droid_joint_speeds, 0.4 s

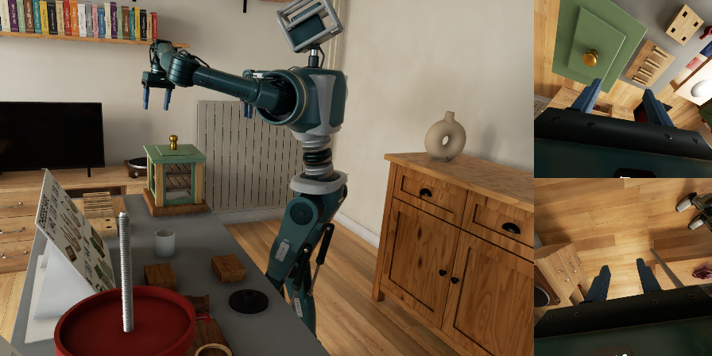R joints 102 46 -111 44 -75 87 -60, 573 -480 298, 0 0 -100, -83 56 0, 44. L joints 110 47 -94 87 96 -94 -164, 531 270 403, 16 1 -99, 39 92 7, 69. Torso joints 479. Base. Camera -564 1466 593, 44 -86 -27, -88 -47 6

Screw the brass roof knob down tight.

[0.00, 0.00, 0.00, 0.01, 0.00, 0.00, 0.00, 0.60, 0.01, 0.00, 0.00, -0.01, 0.00, -0.01, -0.02, 0.37, 0.000, 0.000, 0.000, 0.000]
